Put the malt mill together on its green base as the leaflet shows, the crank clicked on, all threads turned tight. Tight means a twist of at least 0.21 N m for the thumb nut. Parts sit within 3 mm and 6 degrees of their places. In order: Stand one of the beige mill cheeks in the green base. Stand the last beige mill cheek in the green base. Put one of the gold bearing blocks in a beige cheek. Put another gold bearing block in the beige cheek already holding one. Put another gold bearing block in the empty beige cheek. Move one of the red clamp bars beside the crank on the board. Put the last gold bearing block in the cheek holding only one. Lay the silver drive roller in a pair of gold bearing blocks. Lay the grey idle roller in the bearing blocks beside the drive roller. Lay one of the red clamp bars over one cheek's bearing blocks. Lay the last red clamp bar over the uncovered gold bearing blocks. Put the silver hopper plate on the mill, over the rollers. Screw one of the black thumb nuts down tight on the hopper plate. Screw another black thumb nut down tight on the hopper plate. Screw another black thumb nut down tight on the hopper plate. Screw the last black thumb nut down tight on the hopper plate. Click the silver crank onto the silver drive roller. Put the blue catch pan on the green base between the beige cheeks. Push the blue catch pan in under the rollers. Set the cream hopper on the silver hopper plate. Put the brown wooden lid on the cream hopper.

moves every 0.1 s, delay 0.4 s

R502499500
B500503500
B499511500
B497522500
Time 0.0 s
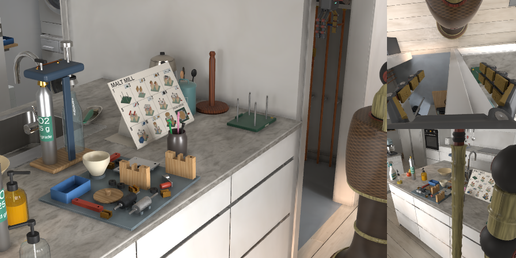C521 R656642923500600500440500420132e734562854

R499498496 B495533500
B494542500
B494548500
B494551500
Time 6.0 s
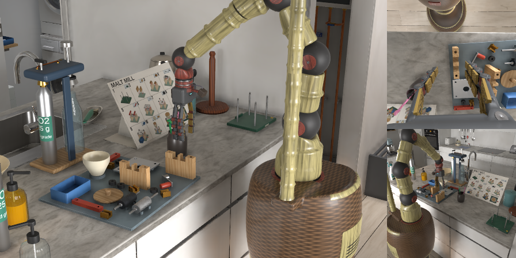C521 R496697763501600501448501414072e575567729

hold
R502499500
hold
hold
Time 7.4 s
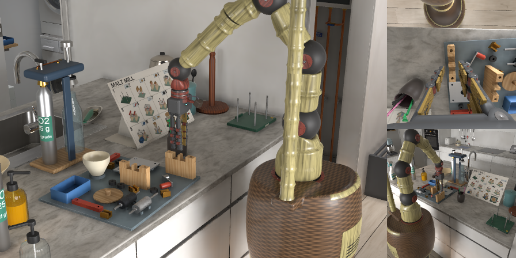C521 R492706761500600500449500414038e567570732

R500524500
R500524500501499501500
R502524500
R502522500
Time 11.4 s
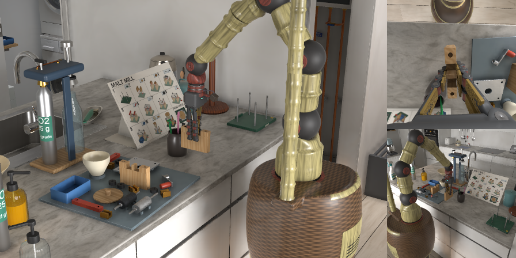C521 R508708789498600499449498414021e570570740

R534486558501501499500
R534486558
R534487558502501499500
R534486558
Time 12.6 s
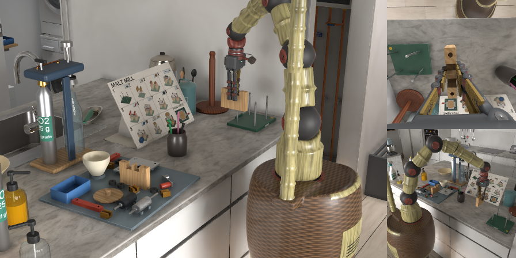C521 R550692864499600499446498416021e579578772

R531494554
R528495548
R525496542501501499500
R520499534
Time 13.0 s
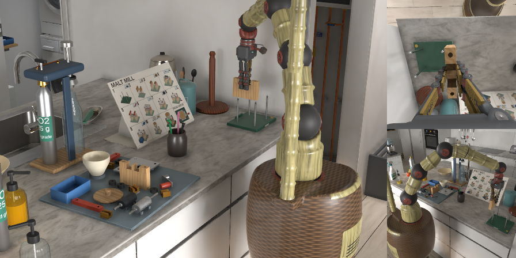C521 R564689889499600499445498417021e583587789

R515500526
R510503517
R506504509
R503503502
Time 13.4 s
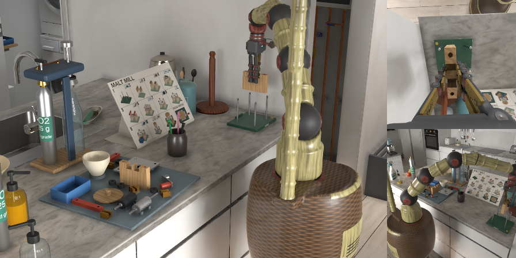C521 R576687910499600499443499418021e587601805

hold
hold
hold
hold
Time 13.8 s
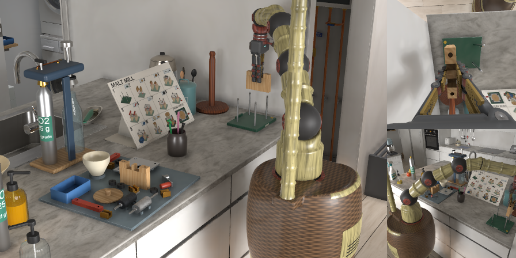C521 R579690917500600500443500418021e589609812

hold
R499497498
R498497496
hold
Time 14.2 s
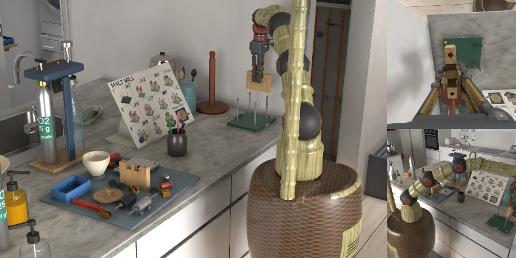C521 R580690917500600500443500418021e589609812

hold
hold
hold
R501498498
R501500498
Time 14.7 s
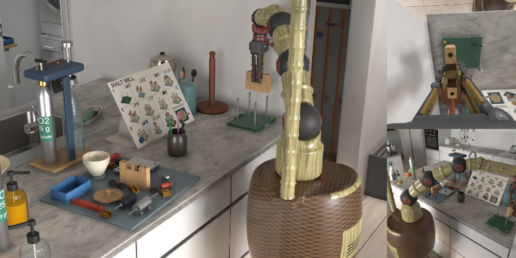C521 R579690917500600500443500418021e588609812

R501502497
R502503497
R502502497
R502502497
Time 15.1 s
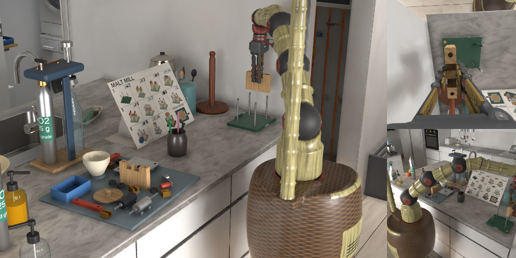C521 R579690917500600500443500418021e588609812

R501503497
R500503497
R500503497
R500502498
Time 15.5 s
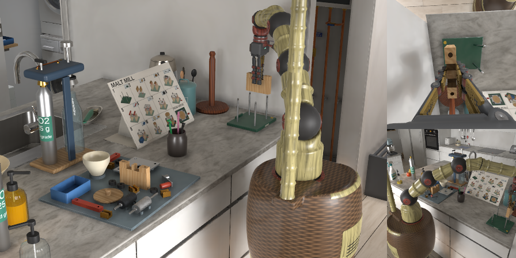C521 R580692917500600500443500418021e589609812

R501502498
R501502498
R500503498
R500503498
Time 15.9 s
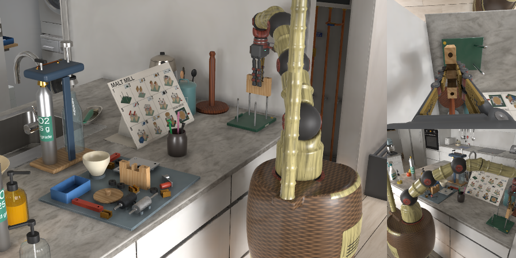C521 R580694916500600500443500418021e589609812

R500502498
hold
hold
hold
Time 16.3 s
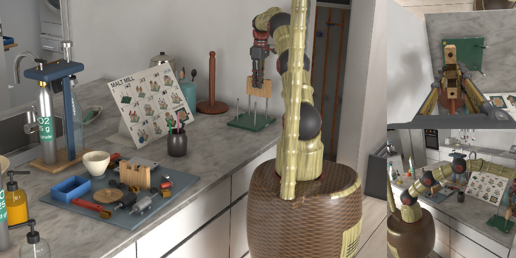C521 R580696916500600500443500418021e589610812

hold
R500508498
R500520498
R500530498
R500531498
R500528497
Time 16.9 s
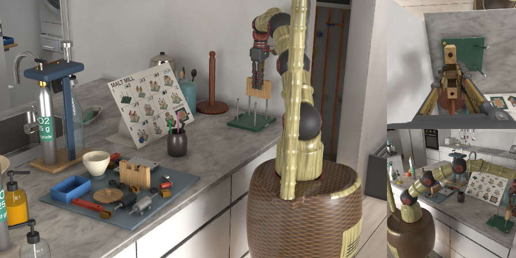C521 R580698916500600500443500418021e589610812

R501522497
R501516498
R500512498
R500509498
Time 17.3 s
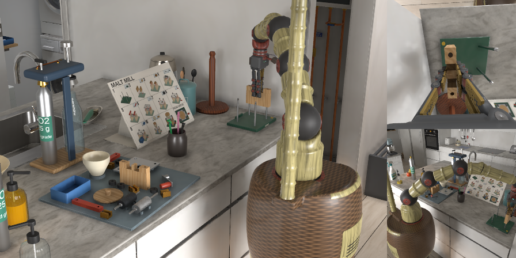C521 R580707916500600500443500418021e588614814

R500508498
R500508498
R500507498
hold
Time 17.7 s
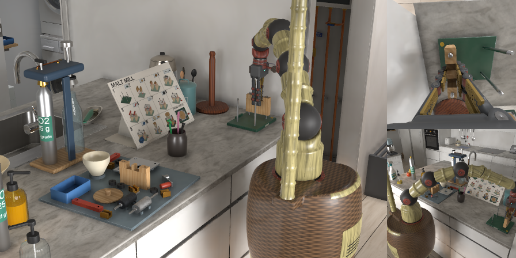C521 R580718916500600500443500418021e588617816

hold
R501499498
hold
R500499497
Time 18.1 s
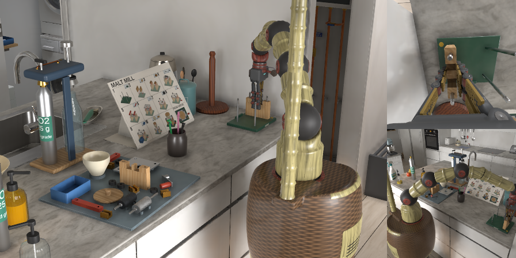C521 R580722916500600500443500417021e588618817

R497499494
R494498490
R491498486
R489498481
R487498478499500501500
R486497478
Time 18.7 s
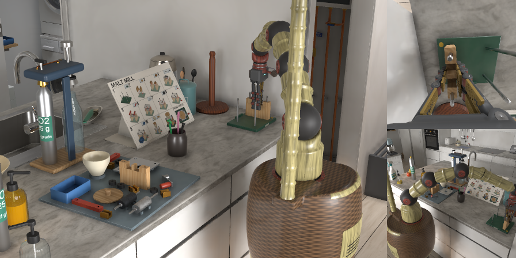C521 R580723916500600500444500417021e588618816

R486498478
R486499479
R489499483
R493499489
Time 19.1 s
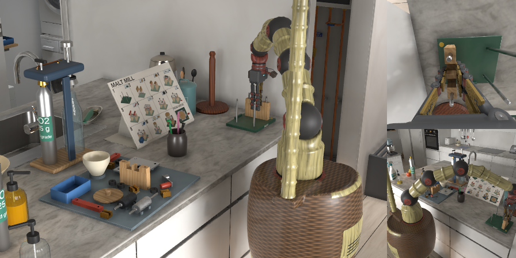C521 R579723914500600502443502418022e587613813

R496500493
R499500497
R500500499
hold
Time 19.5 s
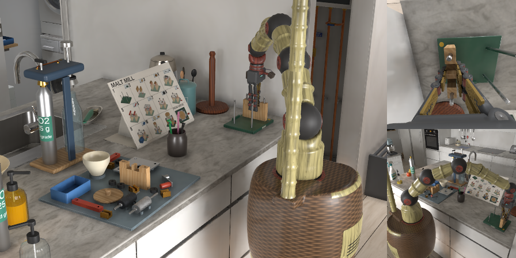C521 R576722910500600502443502418022e586610810

hold
hold
R500499499499500501511
hold
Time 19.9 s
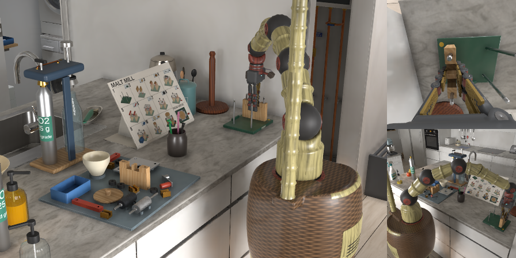C521 R575722909500600501443501418021e586612811

hold
hold
hold
hold
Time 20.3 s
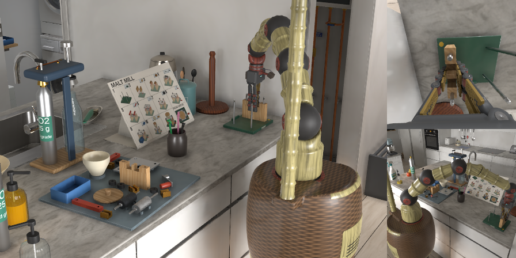C521 R575722910499600501443500418021e586613812

R501496498
R501487498
R500475498
R500459499
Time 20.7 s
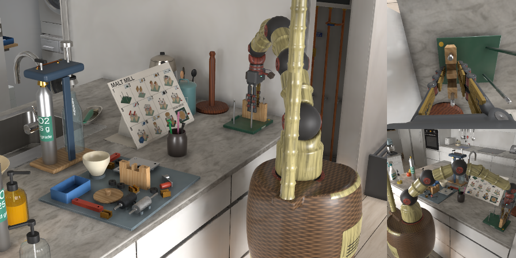C521 R575723910499600500443499418032e586613813

R500448498
R498439495
R493439489500500500506
R482452474
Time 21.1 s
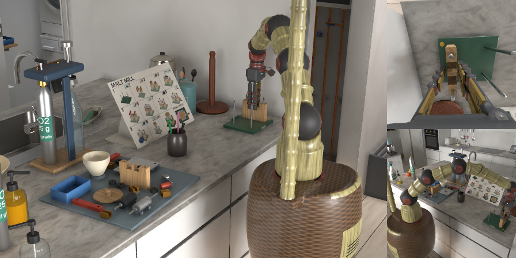C521 R575718910499600500443500418032e587611811

R470470459
R463485449
R461493446499499499500
R462498445499499500500
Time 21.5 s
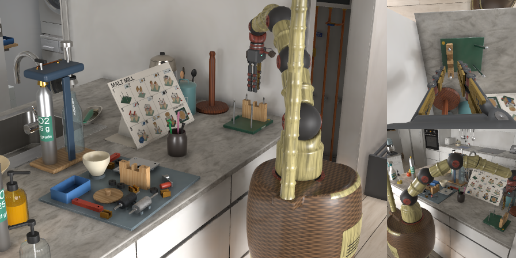C521 R575698909499600501443500418032e587601805

R462499446
R462499446
R461498446499499500500
R461498445
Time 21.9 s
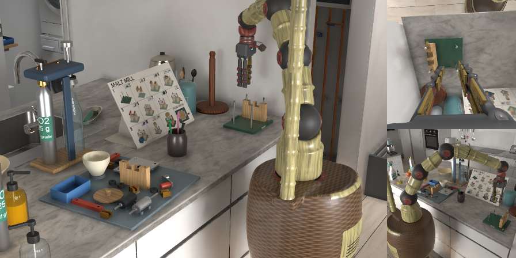C521 R560687888500600501444501417038e581587789

R460498445
R461499445499499501500
R461498446
R461498446499499501500
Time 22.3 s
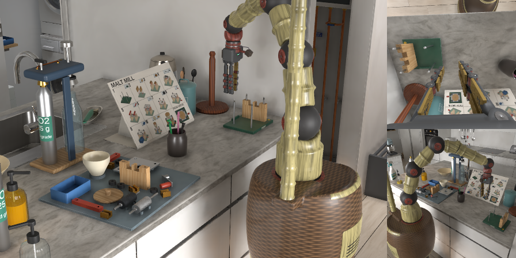C521 R544687866500600501445501417038e577579773

R461498446
R461498446499499501500
R461498446
R461499446499499500500
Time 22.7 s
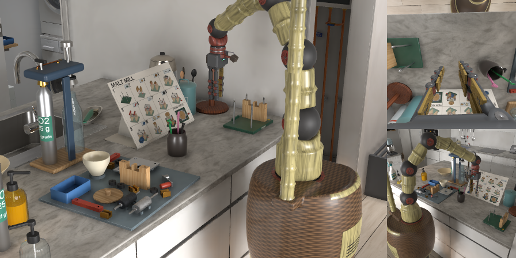C521 R527687843500600501446501416038e574573759

R461499446
R461500447499499501500
R462501447
R462504447499499501500
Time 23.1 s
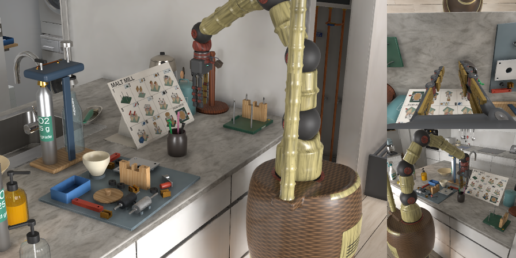C521 R510686820500600501447501415038e572570748

R462508448
R462513449
R463516449498499501500
R463518449
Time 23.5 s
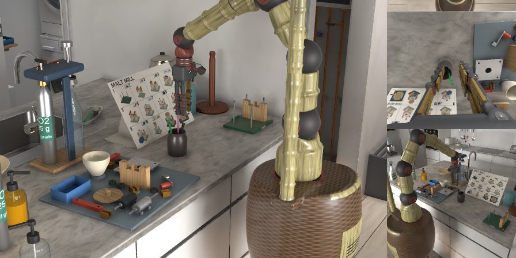C521 R494687797500600501447501415038e569570741

R463518450499499501500
R464517451
R467517453
R470515458
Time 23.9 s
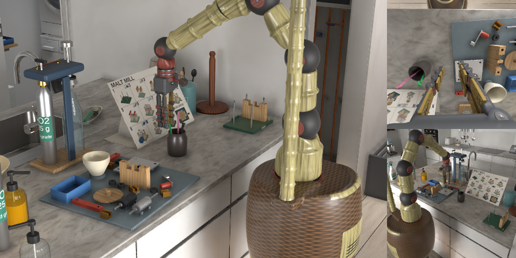C521 R479691778500600501448501414038e561571736

R474514464
R479513471
R484512478
R490511486
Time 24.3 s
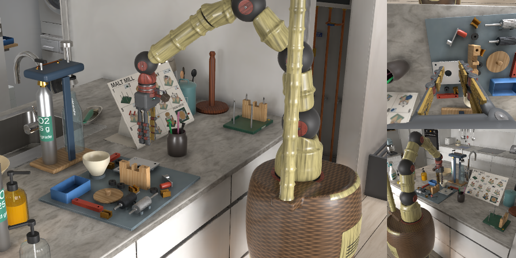C521 R464699756500600501449501414038e549576732

R495508492
R499505497
hold
hold
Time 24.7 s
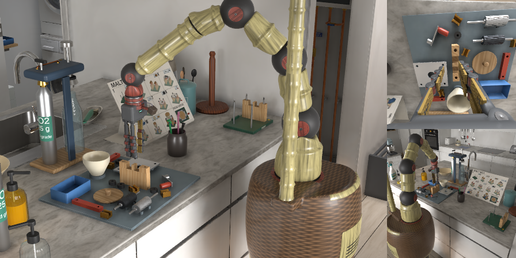C521 R452706740500600501449501414038e541580728

hold
hold
hold
R502498501
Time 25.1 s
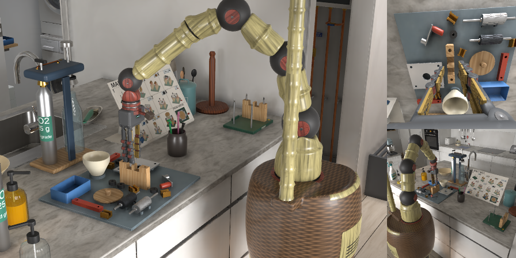C521 R451709738500600500449500414038e539582727

R503498502
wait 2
R501498500
R501499500
R501505500500499500500
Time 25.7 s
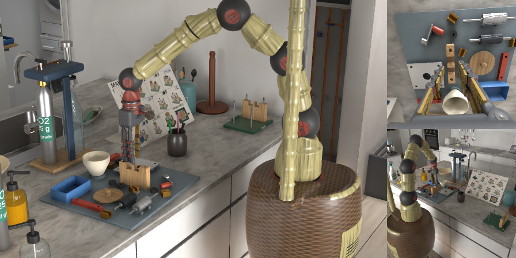C521 R451709739499600500449500414038e539582728

R502513500
R502519500
R501521500
R502520500
R502518500
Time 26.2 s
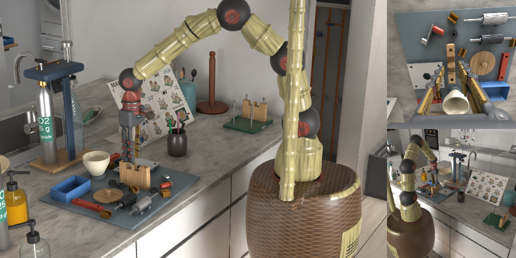C521 R451710739499600500450500414038e538582728

R502513500
R502509500
R502504500
hold
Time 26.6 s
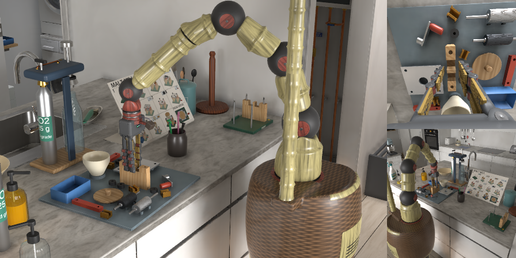C521 R451718739500600500450500413038e534586728

hold
R501498500500500500475
hold
hold
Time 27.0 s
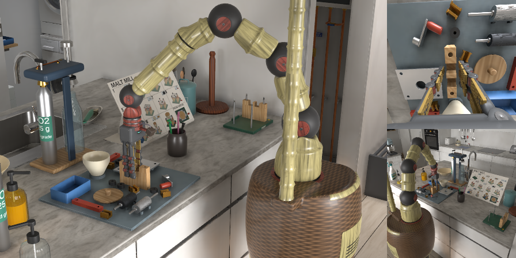C521 R451724739500600500450500413038e532588728

hold
hold
hold
hold
hold
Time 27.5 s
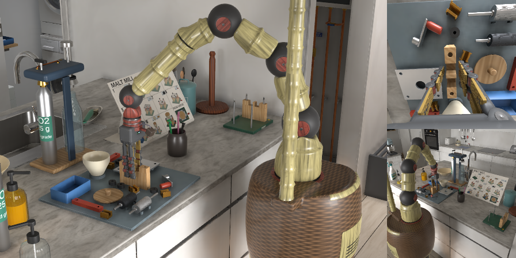C521 R451724739500600500450500413037e532588728

hold
hold
R502497500
R502492500
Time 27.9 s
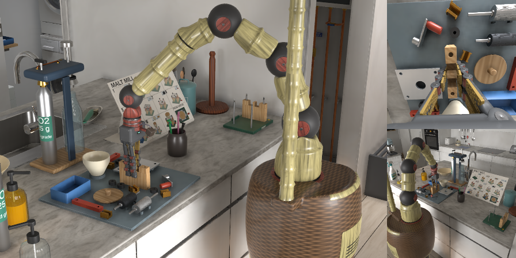C521 R451724739500600500450500413022e532588728

R501485500
R501481501
R502481501
R501484500
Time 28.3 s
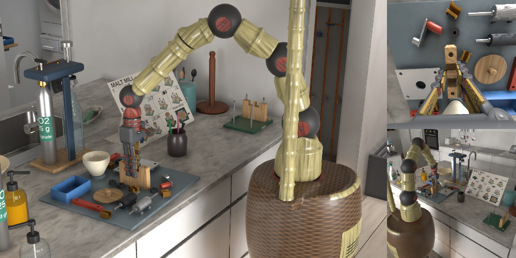C521 R451724739500600500450500413021e532588728

R501488500
R501493500
hold
hold
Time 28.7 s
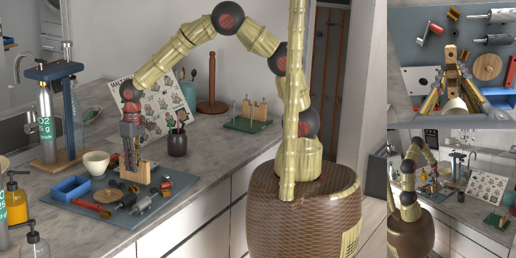C521 R451718739500600500450500413021e535585728

hold
R507490506
R513481514
R520471526
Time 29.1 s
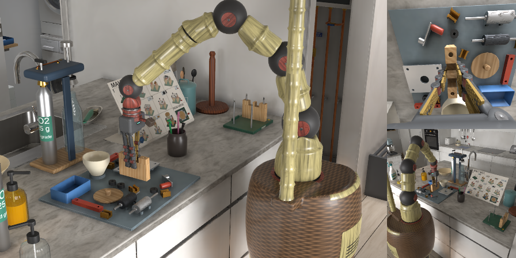C521 R451715739500600500450500413021e536584728

R527466535
R532462542500501500500
R534460544
R534459545
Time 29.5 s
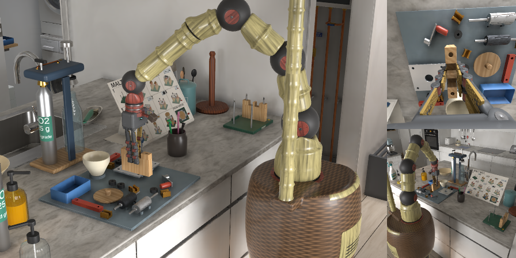C521 R454711743499600500450500413021e539582729

R534460545
R534460546
R535461547501501499500
R538468549
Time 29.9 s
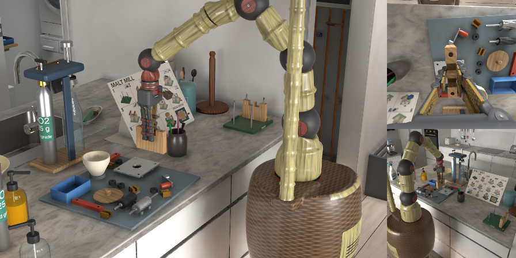C521 R465697758499600499449499414021e553574733

R540476552500501499500
R541487554
R541495556501501499500
R542500556
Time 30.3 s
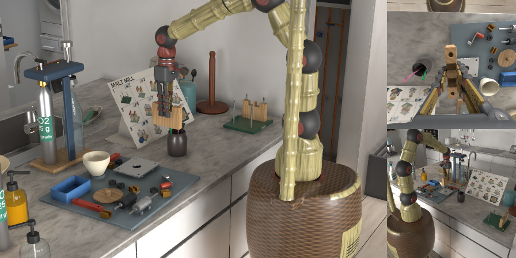C521 R481679780499600500449499414021e566569735

R543500555501501499500
R543500555
R542501556501501499500
R542504556
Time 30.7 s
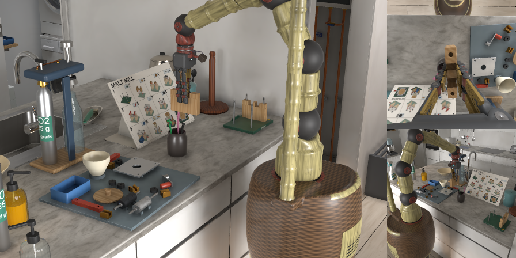C521 R498675803499600499447499415021e573568739

R542507555501501500500
R542509555
R542509555502501499500
R541509554502501499500
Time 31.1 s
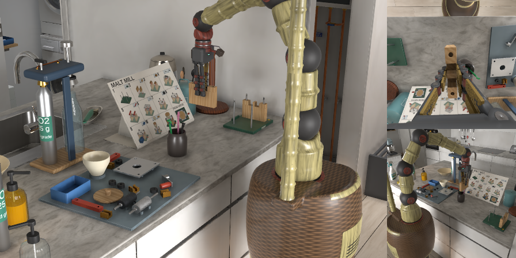C521 R515676827499600499446499416021e575569748

R541510554501501499500
R540510553
R539510551
R535509545
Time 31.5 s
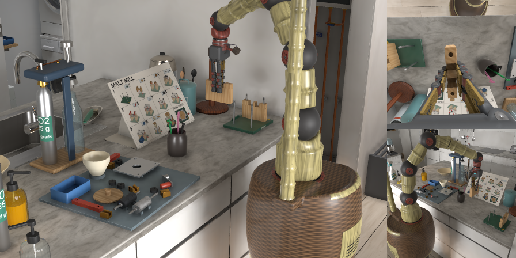C521 R533680850499600499445499416021e576573761

R530508539502501500500
R524507532
R519508524
R512509515501500499500
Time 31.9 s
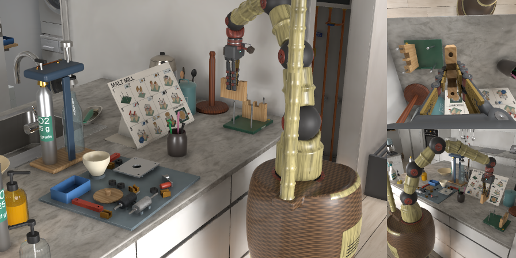C521 R549685873500600498445498417021e578580777

R507508508
R503503503
R501500500
hold
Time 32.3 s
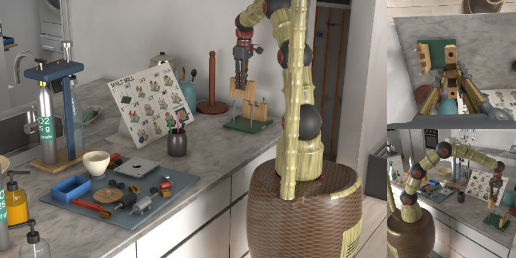C521 R558688885499600499444499417021e581587787

hold
hold
hold
R499497497
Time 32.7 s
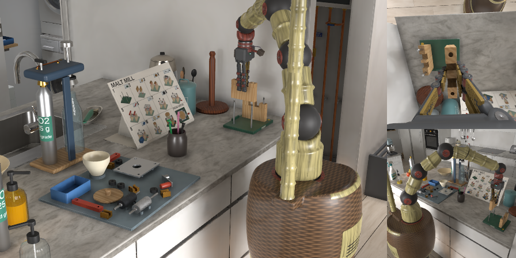C521 R560691887500600500444500417021e581589790

hold
hold
R500498498
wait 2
R500500498
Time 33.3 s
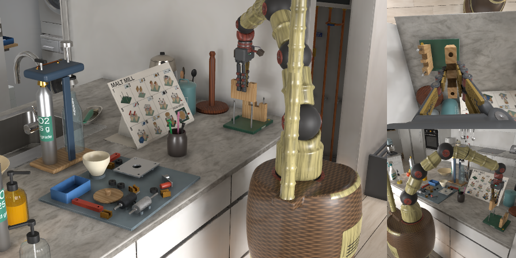C521 R560691887500600500444500417021e581588789

R500502498
R500503498
R500503498
R500503498
R501502498
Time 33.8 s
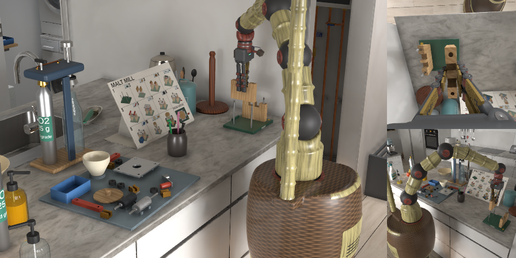C521 R560692887500600500444500417021e581589790

R501502498
R501502498
R500503499
R500503499
